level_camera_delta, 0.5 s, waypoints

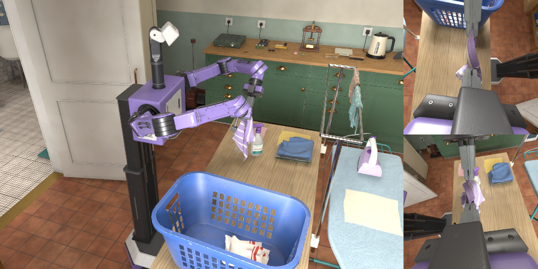R 195 791 1425, 20 66 72, 96 0 -27, 2. L 231 797 1524, -27 82 -51, -88 0 47, 3. Base. Camera 2032, 0 53 85, 100 1 0

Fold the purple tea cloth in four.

R504434488487500504498 L491512464474487512521 B500500500
